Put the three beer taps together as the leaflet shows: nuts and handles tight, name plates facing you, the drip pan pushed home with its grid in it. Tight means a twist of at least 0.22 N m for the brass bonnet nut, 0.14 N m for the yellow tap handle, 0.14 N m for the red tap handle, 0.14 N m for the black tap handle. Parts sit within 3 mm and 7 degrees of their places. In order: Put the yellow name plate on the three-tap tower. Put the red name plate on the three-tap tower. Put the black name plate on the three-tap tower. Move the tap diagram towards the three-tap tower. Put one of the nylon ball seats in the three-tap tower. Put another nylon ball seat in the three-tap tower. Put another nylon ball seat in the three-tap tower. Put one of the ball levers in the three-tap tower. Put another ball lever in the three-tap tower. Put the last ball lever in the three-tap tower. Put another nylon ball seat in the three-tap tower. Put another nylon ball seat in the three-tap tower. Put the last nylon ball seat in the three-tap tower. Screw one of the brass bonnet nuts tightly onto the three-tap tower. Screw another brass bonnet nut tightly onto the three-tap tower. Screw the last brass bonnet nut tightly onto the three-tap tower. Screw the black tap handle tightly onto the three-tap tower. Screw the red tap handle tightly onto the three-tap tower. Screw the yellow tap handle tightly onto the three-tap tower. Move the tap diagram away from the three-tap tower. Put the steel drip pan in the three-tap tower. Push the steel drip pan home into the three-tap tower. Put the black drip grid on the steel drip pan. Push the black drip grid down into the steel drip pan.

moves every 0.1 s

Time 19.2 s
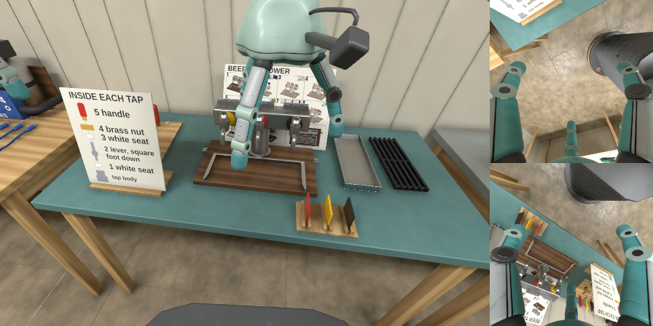C540 R509540317500600500400500504142t500418647i571541647m429541647e575504303 L412527316500600500600500496142t500582647i571459647m429459647e384492256 E503540

R501499499t500501500i499500500m501500500 L501499499
R501498499t500509500i492496500m508496500
R501497499t500512500i490494500m510494500
R501496498t500511500i491494500m509494500
Rt500508499i491495499m509495499 L501498498
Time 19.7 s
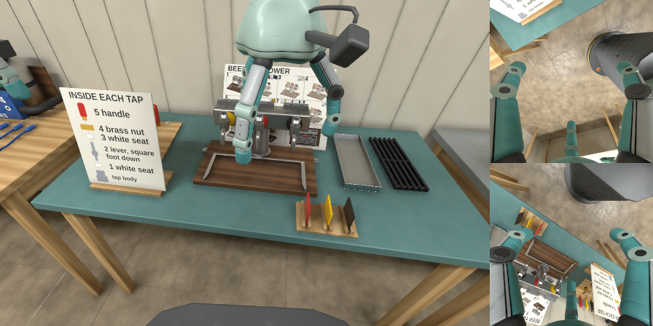C540 R509540317500600500400500504125t500429647i561535647m439535647e574504303 L412527316500600500600500496142t500582647i571459647m429459647e384492256 E503540

Rt500506500i491495500m509495500
Rt500505500i491495500m509495500
Rt500506500i490494500m510494500
Rt500507500i490494500m510494500
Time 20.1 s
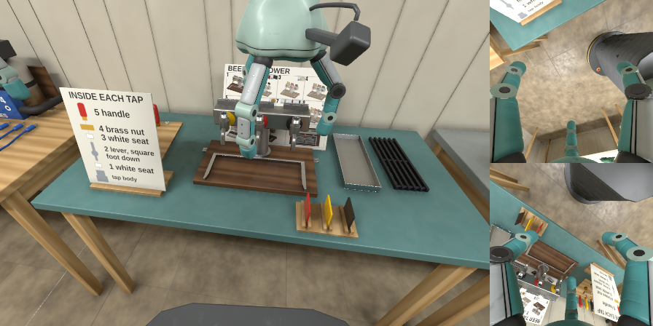C540 R509540317500600500400500504107t500436647i552530647m448530647e574504303 L412527316500600500600500496142t500582647i571459647m429459647e384492256 E503540

Rt500508500i490494500m510494500
Rt500508500i490494500m510494500
R502498498t500508500i490494500m510494500
Rt500508500i490494500m510494500
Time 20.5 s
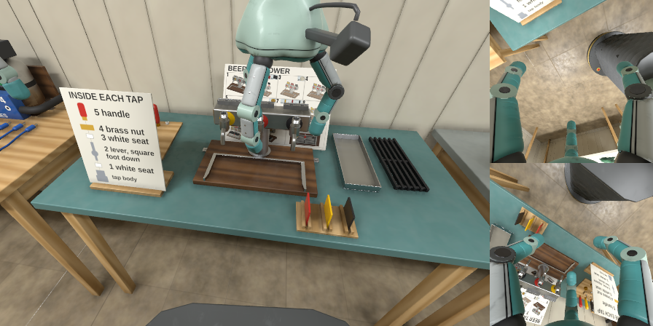C540 R509540317500600500400500504079t500446647i539522647m461522647e574504303 L412527316500600500600500496142t500582647i571459647m429459647e384492256 E503540

Rt500508500i489494500m511494500
Rt500511500i489494500m511494500
Rt500512500i489494500m511494500
Rt500512500i495497500m505497500
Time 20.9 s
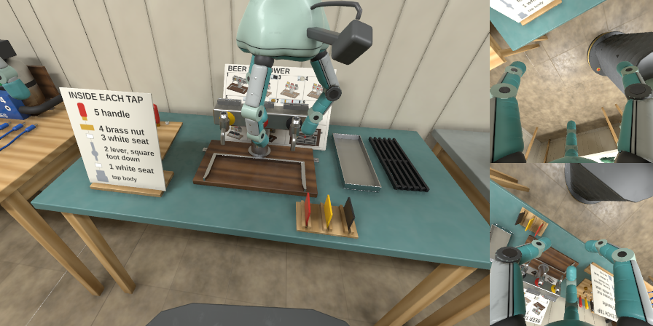C540 R510539317500600500400500504053t500459647i527516647m473516647e575504303 L412527316500600500600500496142t500582647i571459647m429459647e384492256 E503540

Rt500512500i496497500m504497500
Rt500510499i498499499m502499499
Rt500509497i486492494m514492494
R501498498t500504500i499500500m501500500 L501498499
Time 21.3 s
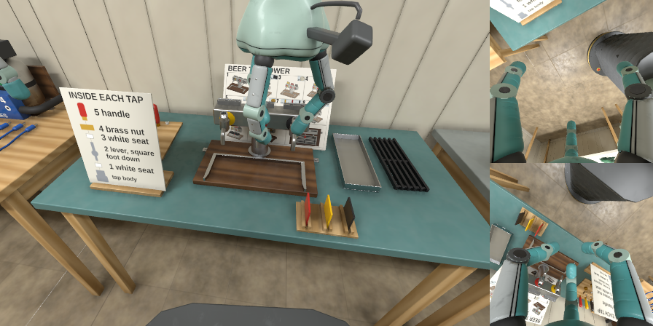C540 R510539317500600500400500504039t500470646i523513647m477513647e575504303 L412527316500600500600500496142t500582647i571459647m429459647e384492256 E503540

R501493498t500506498i492495497m508495497e500495501 L501493499e501495503
R501486498t500498502i506503503m494503503e500488501 L501486499e501487503
R501477499t500500501e500479500 L502477499e501478502
R501469499e499472499 L502469498e503471502
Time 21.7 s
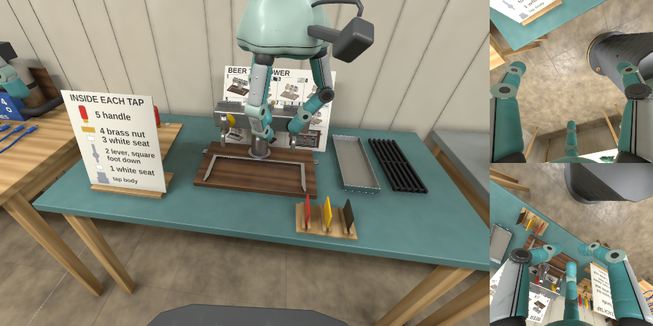C540 R510539317500600500400500504032t500473646i520511646m480511646e575503303 L412527316500600500600500496142t500582647i571459647m429459647e385492256 E503540

R502466499e499469498 L501465498e504469502
R502467498i501501500m499501500e499470499 L501466498e503470502
R501469498e499471500 L501468499e503470502
R501470499e499472501 L501470499e501471502
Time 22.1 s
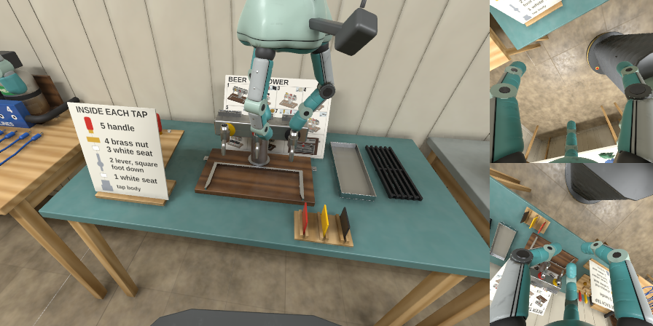C540 R510538317500600500400500504035t500474647i522513647m478513647e574502302 L412525316500600500600500496142t500582647i571459647m429459647e385491256 E503540

R501470499e499472501 L501470499e501471502
R501471499e499472501 L501470499e501472503
R501472498e500473501 L501471498e500472503
R501471498e500472501 L501470498e500472503
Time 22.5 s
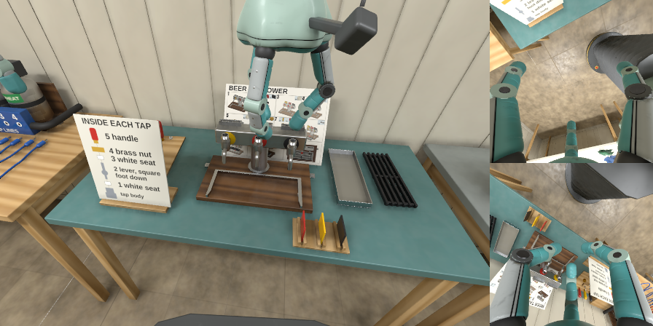C540 R510538317500600500400500504036t500474647i522513647m478513647e574501302 L412525316500600500600500496142t500582647i571459647m429459647e386490256 E503540

R501473498e500474502 L501473498e499473503
R501478499e501479504 L501478499e497477504
hold
hold
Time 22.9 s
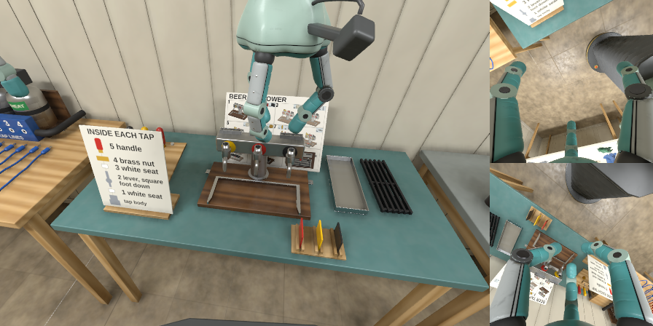C540 R510539317500600500400500504036t500474647i522513647m478513647e575503303 L412526316500600500600500496142t500582647i571459647m429459647e385491256 E503540

hold
hold
L502497498
hold
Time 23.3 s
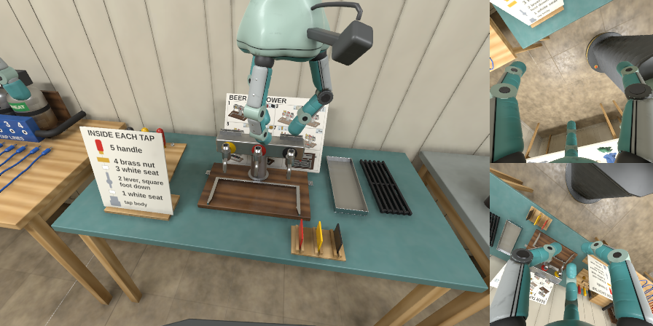C540 R510539317500600500400500504036t500474647i522513647m478513647e575504303 L412527316500600500600500496142t500582647i571459647m429459647e384492256 E503540

hold
B502502500
B509507501
B518516502
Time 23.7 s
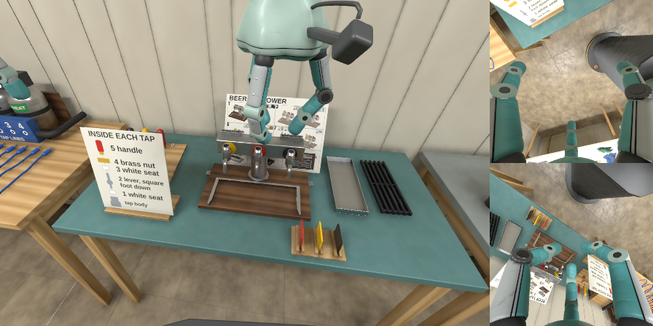C540 R510539317500600500400500504036t500474647i522513647m478513647e574504304 L412527316500600500600500496142t500582647i571459647m429459647e384492257 E503540

B528524503
B536532503
B543537504
B547542505
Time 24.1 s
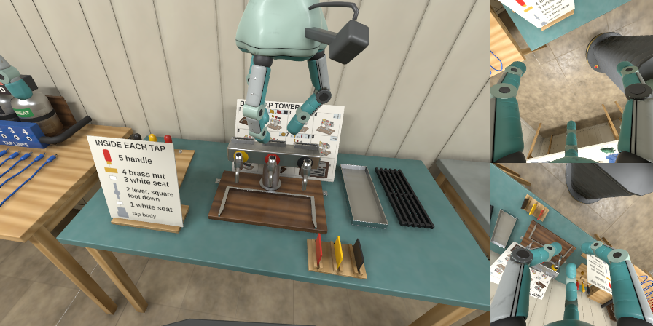C540 R509539318500600500400500504036t500474647i522513647m478513647e573504304 L412527317500600500600500496142t500582647i571459647m429459647e384492257 E503540

B550544506
B551545505
B550544505
B547541505
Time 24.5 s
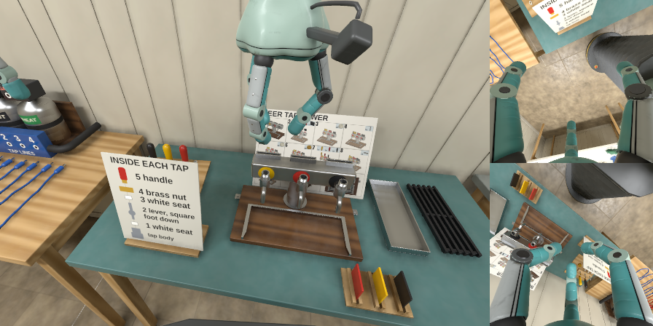C540 R510539317500600500400500504036t500474647i522513647m478513647e575504302 L412527316500600500600500496142t500582647i571459647m429459647e385492256 E503540

B542536505
B535530504
B527523502
B517515501
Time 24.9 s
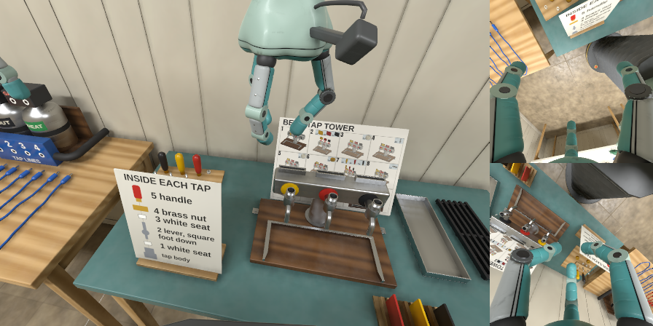C540 R510539316500600499400500504036t500474647i522513647m478513647e577503301 L413527315500600499600500496142t500582647i571459647m429459647e386492254 E503540

B507507501
hold
hold
hold
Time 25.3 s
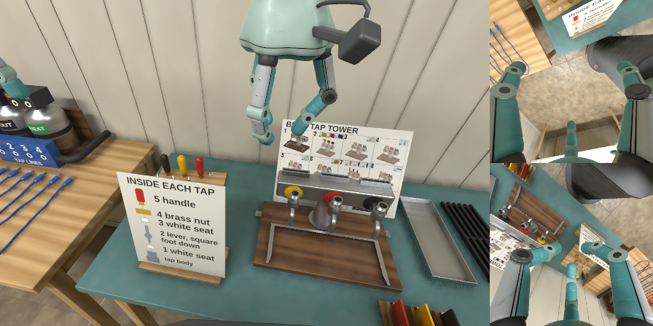C540 R510539316500600500400500504036t500474647i522513647m478513647e575503303 L413526315500600500600500496142t500582647i571459647m429459647e385492256 E503540

hold
hold
hold
hold
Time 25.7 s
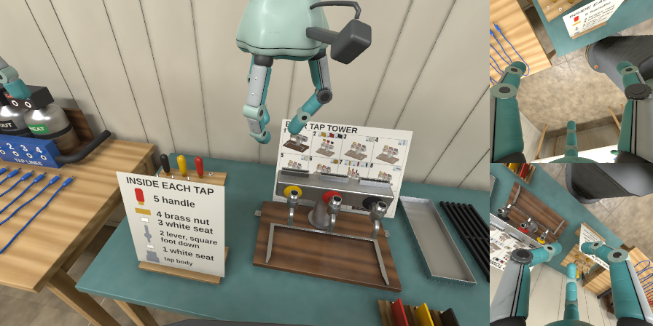C540 R510539317500600500400500504036t500474647i522513647m478513647e574504303 L412527317500600500600500496142t500582647i571459647m429459647e385492256 E503540

hold
hold
hold
hold
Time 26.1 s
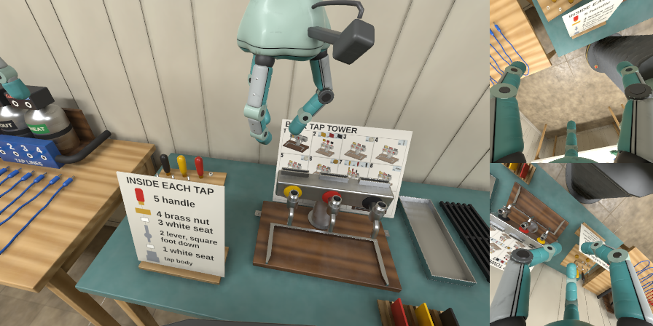C540 R510539317500600500400500504036t500474647i522513647m478513647e575504303 L413527316500600500600500496142t500582647i571459647m429459647e384492256 E503540

hold
hold
E491505
E468520
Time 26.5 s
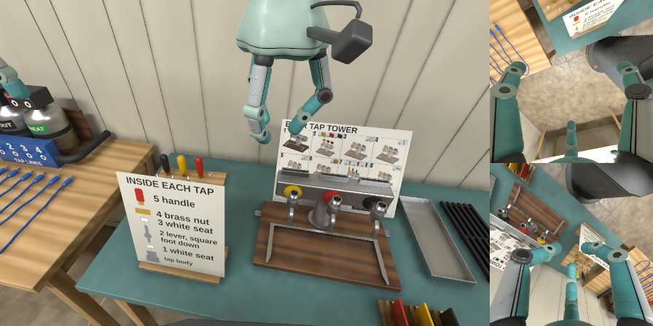C540 R509539317500600500400500504036t500474647i522513647m478513647e574503303 L412527316500600500600500497142t500582647i571459647m429459647e385492255 E502540

E438539
E416553
E415554
E438539
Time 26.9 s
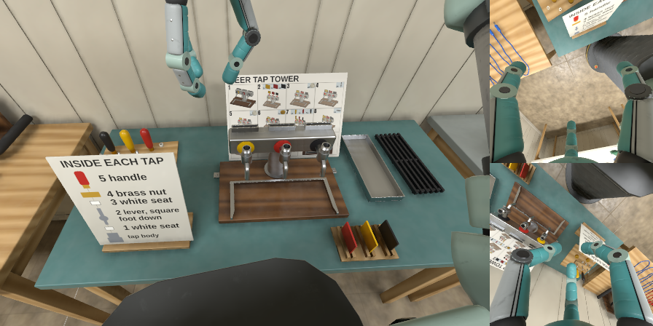C550 R484535318500600500403500476036t500474647i522513647m478513647e550500323 L391523290500600500597500525142t500582647i571459647m429459647e381488224 E486550

hold
hold
hold
hold
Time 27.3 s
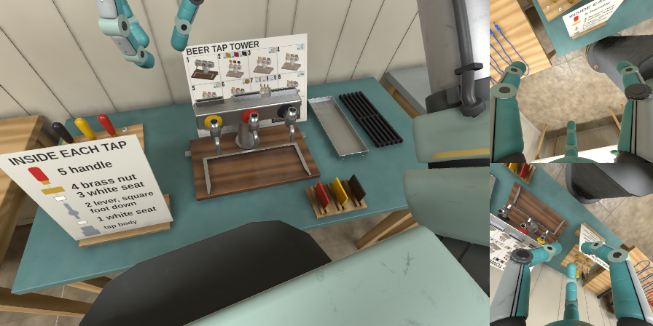C554 R474534316500600500407500464036t500474647i522513647m478513647e539498329 L385522277500600500593500536142t500582647i571459647m429459647e383487211 E479554

hold
hold
R513508501500494500500
R524517503500487500500
R538529506500475500500
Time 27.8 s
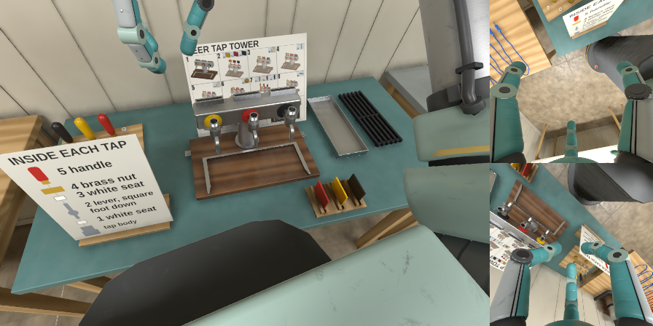C554 R477537317500600500410500457036t500474647i522513647m478513647e542500331 L385522277500600500593500536142t500582647i571459647m429459647e383487211 E479554

R546536507500465500500
R551541508500459500500
R552542507500456500500
R552543507500455500500
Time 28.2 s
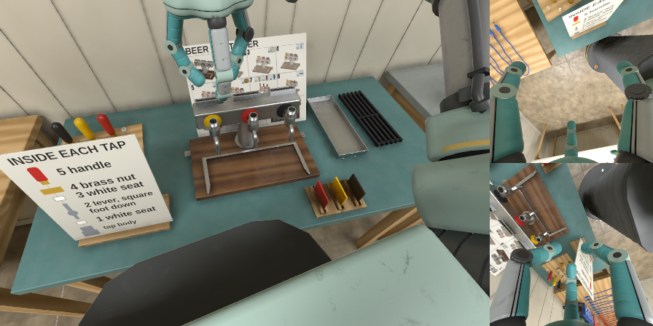C554 R490548319500600500432500427036t500474647i522513647m478513647e556508335 L385522277500600500593500536142t500582647i571459647m429459647e383487211 E479554

R552543507500455500500
R552543507500455500500
R552543507500454500500
R552543507500454500500
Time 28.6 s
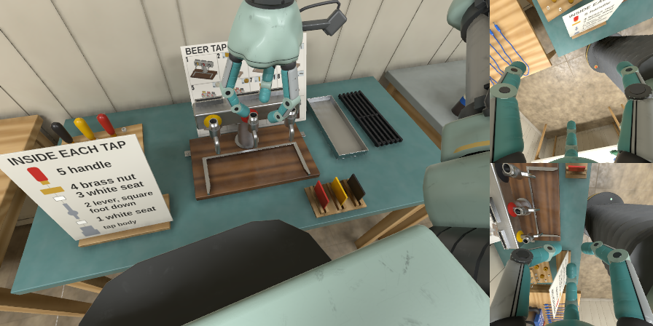C554 R508564323500600500481500402036t500474647i522513647m478513647e574518337 L384522277500600500593500536142t500582647i571459647m429459647e383487211 E479554

R552543508500454500500
R551544507500455499500
R551544507500455499500
R550544507500454500500
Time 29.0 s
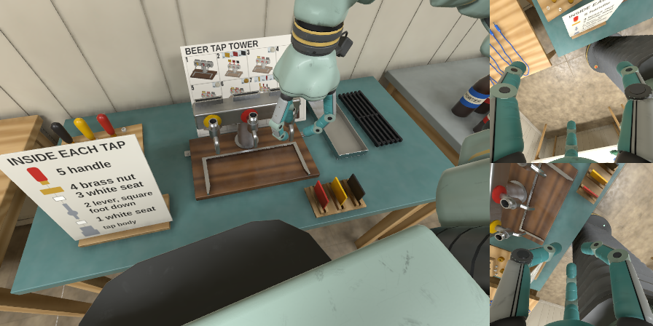C554 R524578325500600500530500404036t500474647i522513647m478513647e591527333 L384522277500600500593500536142t500582647i571459647m429459647e382487211 E479554

R550544507500454500500
R550544507500454500500
R549545507501454500500
R549545507501454500500
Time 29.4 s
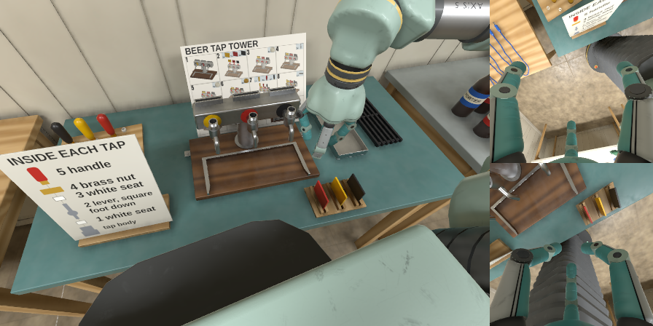C554 R539593328500600500572500430036t500474647i522513647m478513647e608536324 L384522277500600500593500536142t500582647i571459647m429459647e382487211 E479554

R548546507501454500500
R548546507500454500500
R547547507500454500500
R546548507500455500500
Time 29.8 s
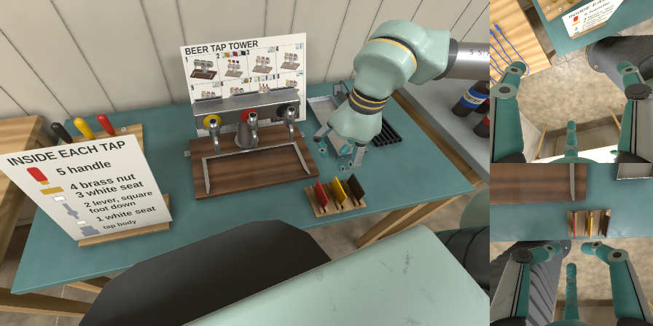C554 R554608331500600499596500473036t500474647i522513647m478513647e620544312 L384522277500600500593500536142t500582647i571459647m429459647e382487211 E479554

R544550506501455500500
R541551506501460500500
R536551504501466500500
R526546503501478500500
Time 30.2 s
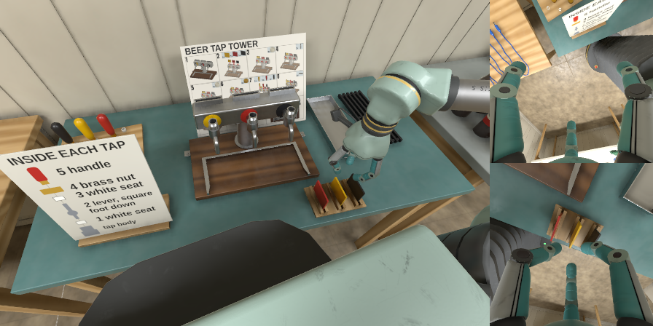C554 R567624333500600499599501515036t500474647i522513647m478513647e627550302 L384522277500600500593500536142t500582647i571459647m429459647e382487211 E479554

R515538501
R506524500
hold
R500503499
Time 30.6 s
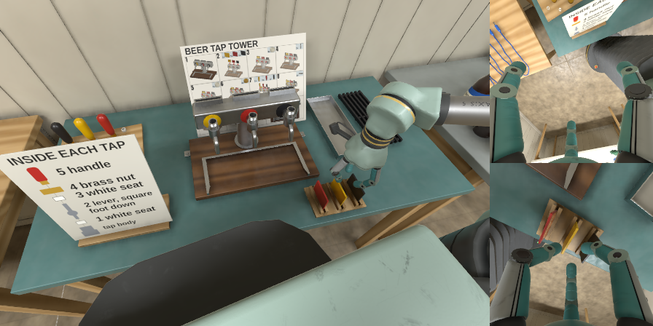C554 R569632334500600500598500522036t500474647i522513647m478513647e628552301 L384522277500600500593500536142t500582647i571459647m429459647e382487211 E479554

hold
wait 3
R499498499
R498498499
hold
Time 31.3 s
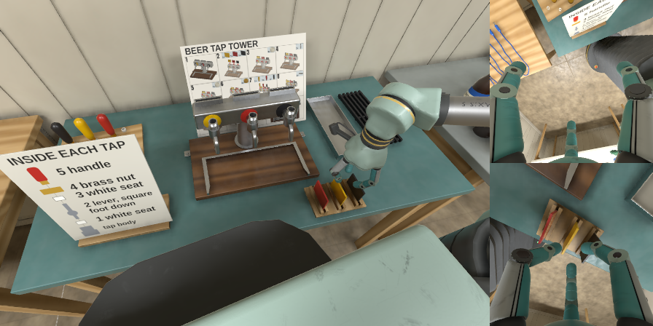C554 R569632334500600500598500522036t500474647i522513647m478513647e628552301 L384522277500600500593500536142t500582647i571459647m429459647e382487211 E479554

hold
hold
hold
R500510499500499500500
R500521498
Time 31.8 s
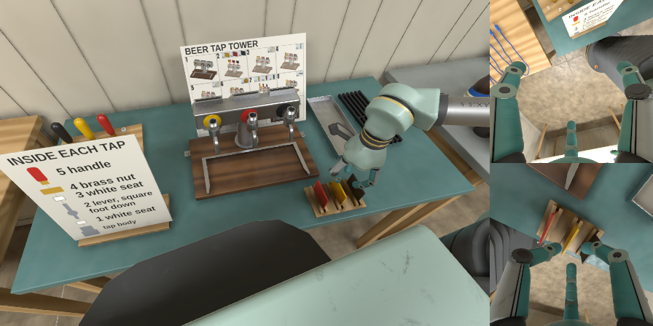C554 R569633334500600500598500522036t500474647i522513647m478513647e628552301 L384522277500600500593500536142t500582647i571459647m429459647e382487211 E479554

R500530498
R500532498t500504500i496498500m504498500
R500530498t500505500i495497500m505497500e492504513
R500526498t500505500
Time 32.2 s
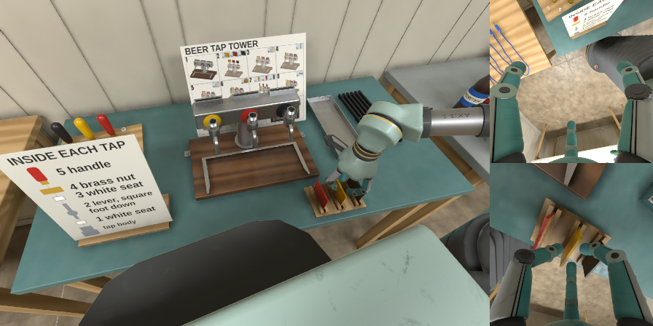C554 R569644333500600500597500523028t500478647i519511647m481511647e626554304 L384522277500600500593500536142t500582647i571459647m429459647e382487211 E479554

R500517499t500505500i495497500m505497500
Rt500505500i495497500m505497500
Rt500505500i495497500m505497500
Rt500505500i495497500m505497500
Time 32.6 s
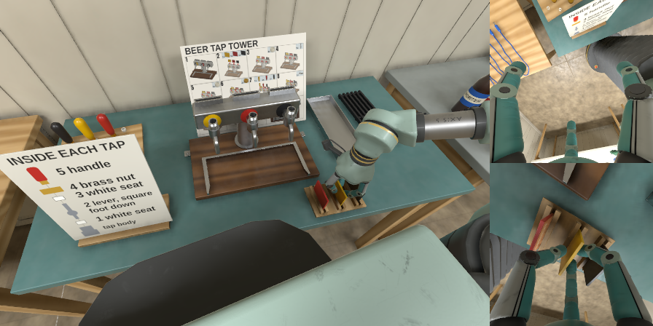C554 R569647333500600500597500523016t500484647i514508647m486508647e625554306 L384521277500600500593500536142t500582647i571459647m429459647e382486211 E479554

Rt500505500i495497500m505497500
R500499499t500505500i495497500m505497500
Rt500505500i495497500m505497500
Rt500500499m505497500
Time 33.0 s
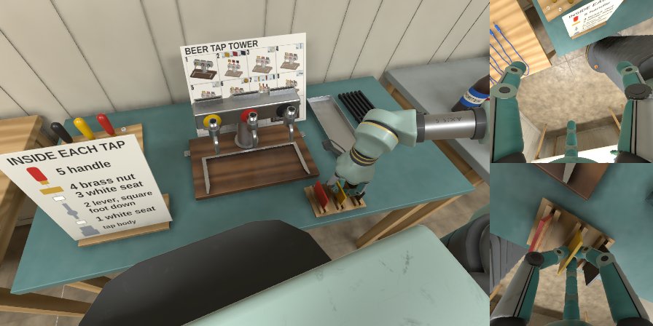C554 R569647333500600500597500523007t500488647i509506648m491506648e625554306 L384521277500600500593500536142t500582647i571459647m429459647e382486211 E479554

Rt500499499i500499499m506496499
Rt500506497i494496496m506496496
R500492499t500514494i486491490m513491490
R499478499500501500500t500520491i478487485m520488484
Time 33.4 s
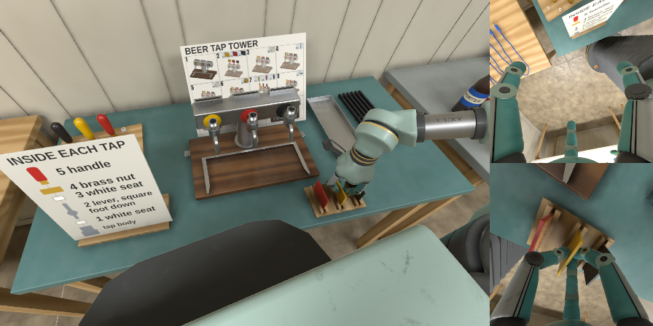C554 R569647333500600500597500523002t500489646i507505646m494505646e625554306 L384521277500600500593500536142t500582647i571459647m429459647e382486211 E479554

R495461502500506500500t500520490i478486484m521487483
R488446505500513500500
R479439510500519500500m520486483
R469437515500524499500t500518489i480486484
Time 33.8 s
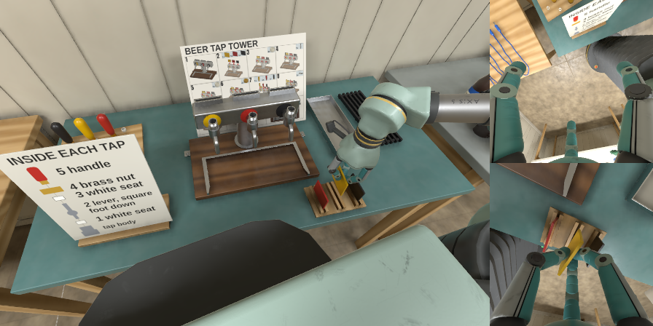C554 R565631336499600500600501509001t500490647i506505646m495505646e626552305 L384521277500600500593500536142t500582647i571459647m429459647e382486211 E479554

R460440520500526499500
R454445523500527499500
R449450526500527500500
R446454527500528500500e455475545
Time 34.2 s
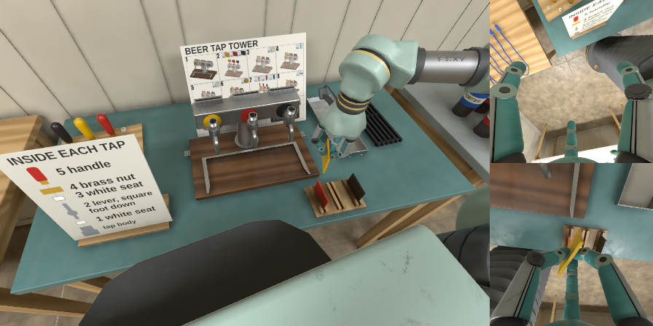C554 R551614343500600500598500480001t500490646i506505646m495505646e617546316 L384522277500600500593500536142t500582647i571459647m429459647e382486211 E479554

R444457528500528500500e451476544
R442459529500528500500
R441462530500527500500
R440465530500527501500
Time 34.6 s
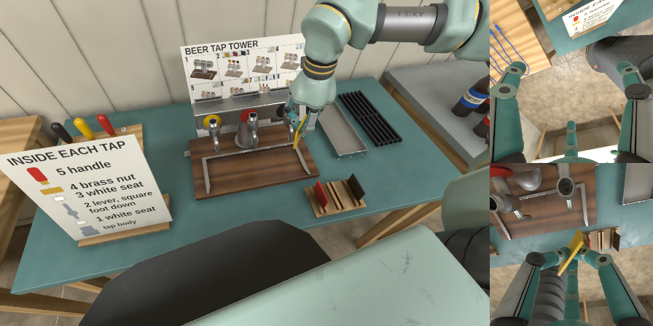C554 R533602352501600500587499451001t500490646i506505646m495505646e601539329 L384522277500600500593500536142t500582647i571459647m429459647e382487211 E479554

R439468531500527501500
R438469532501528501500i479487484m519486484
R437472532500528500500
R437474532501528500500
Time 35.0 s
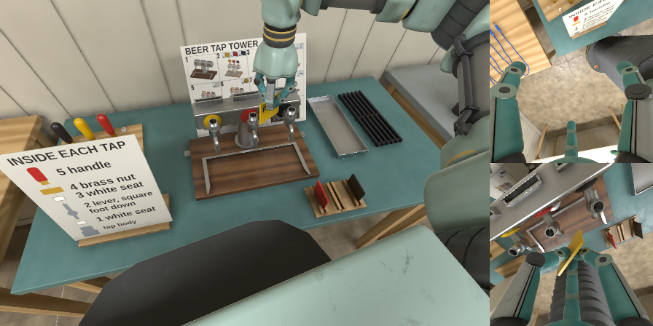C554 R513593363500600499568499427001t500490646i505505646m495505646e582534338 L384522277500600500593500536142t500582647i571459647m429459647e382487210 E479554

R436476532500527500500
R436478533501527500500
R435482533501527500500
R435486534501528500500
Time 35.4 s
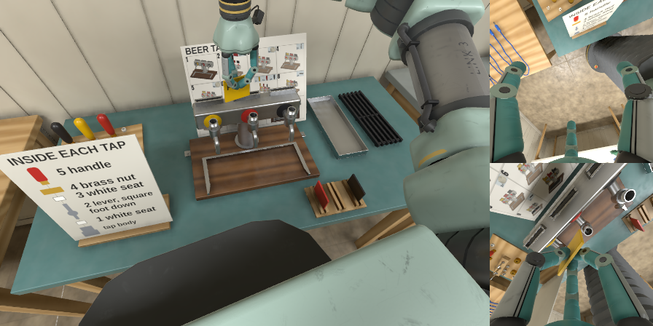C554 R492586373500600499544499410001t500490646i505505646m495505646e559530343 L385522277500600500593500536142t500582647i571459647m429459647e383487210 E479554

R439493532501525500500
R446502528501520501500i480486484m520486484
R460512520501513501500
R477520512
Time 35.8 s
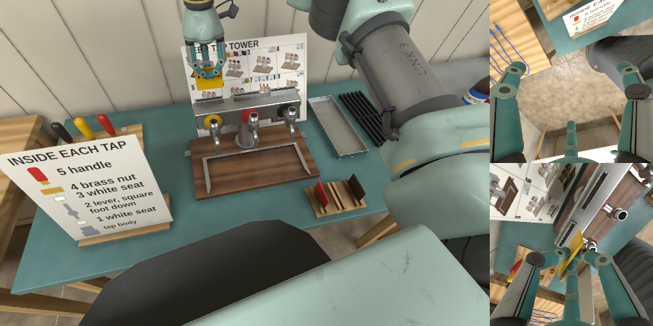C554 R477586381500600499525499403001t500490646i505505646m495505646e536531342 L385522277500600500593500536142t500582647i571459647m429459647e383487210 E479554

R491521506501503500500
R499514502
hold
hold
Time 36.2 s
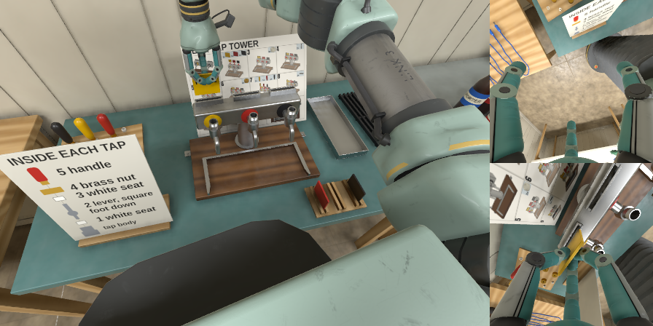C554 R474592383500600500522500402001t500490646i505505646m495505646e532535342 L385522277500600500593500536142t500582647i571459647m429459647e383487210 E479554

hold
hold
R501499499
R502500499500500501500
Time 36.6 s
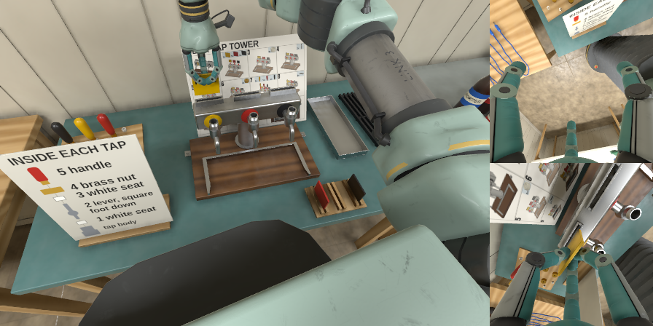C554 R474592383500600500522500402001t500490646i505505646m495505646e532535343 L385522277500600500593500536142t500582647i571459647m429459647e383487210 E479554

R504504499501499506500
R505508498503499511500
R505512498503499512500
R505513498
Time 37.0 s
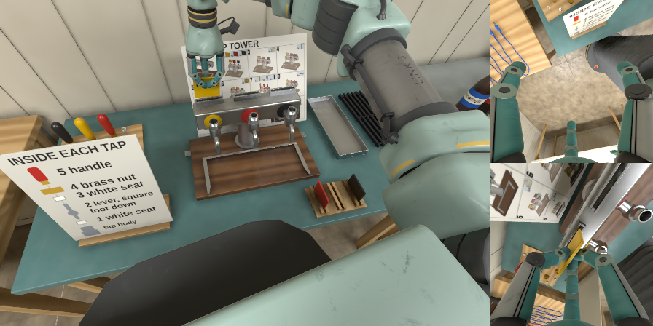C554 R474595383491600502523504403001t500490646i505505646m495505646e539538344 L385522277500600500593500536142t500582647i571459647m429459647e383487210 E479554

R506509499501500505500
R507506499
R506503500501500498500
R503502499501500494500
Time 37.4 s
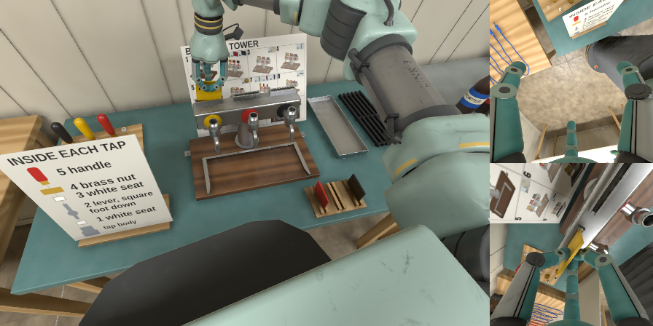C554 R476597383489599503523505403001t500490646i505505646m495505646e543541345 L385522277500600500593500536142t500582647i571459647m429459647e383487210 E479554

R499502498502500491500
R496502498502500490500
R496505498502500492500
R497507498
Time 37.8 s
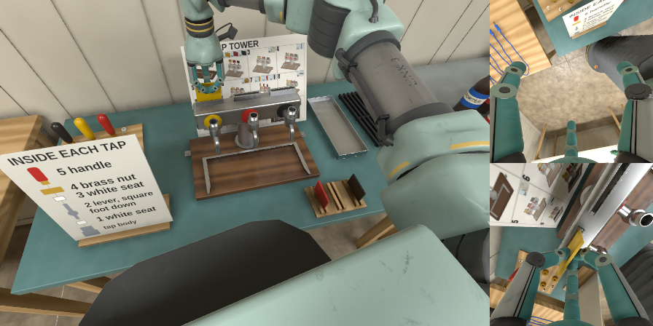C554 R475599383499600505523505403001t500490646i505505646m495505646e537539344 L385522277500600500593500536142t500582647i571459647m429459647e383487210 E479554

R499507498
hold
hold
hold
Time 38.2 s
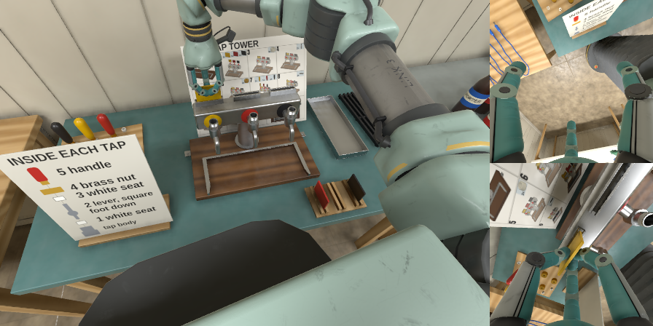C554 R474601383500600505523505403001t500490646i505505646m495505646e536540344 L385522277500600500593500536142t500582647i571459647m429459647e383487210 E479554

hold
hold
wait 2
R503499499
hold
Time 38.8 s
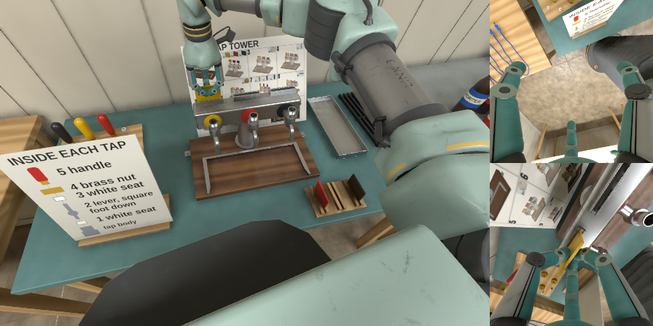C554 R474601383500600505523505403001t500490646i505505646m495505646e536540344 L385522277500600500593500536142t500582647i571459647m429459647e383487210 E479554

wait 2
Rt500513493i484489489m516489489
Rt500505498i494496497m506496497
Rt500499500i501500500m499500500
Rt500498500i502501500m498501500
